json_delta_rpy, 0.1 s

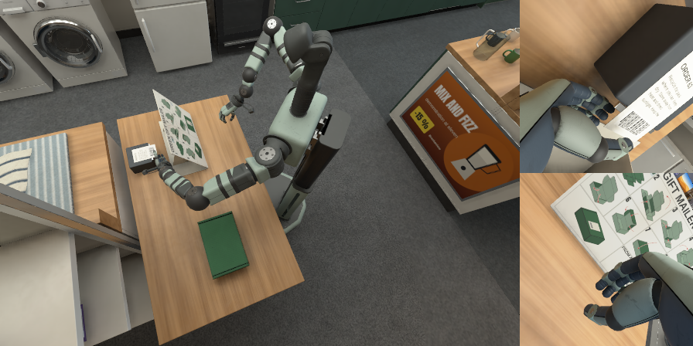R 395 -56 132, 2 1 -100, 67 74 2, 20, tips 13 23 105, 17 56 105, 3 56 105, -11 56 102. L 638 269 71, 82 -57 0, 1 0 100, 36, tips 13 -15 105, 17 -63 105, 4 -64 105, -10 -65 102. Base. Camera 5 635 1197, 9 -41 -91, -91 -41 9

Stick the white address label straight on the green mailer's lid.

{"left": {"position": {"x": 0.3, "y": -0.5, "z": 0.1}}}
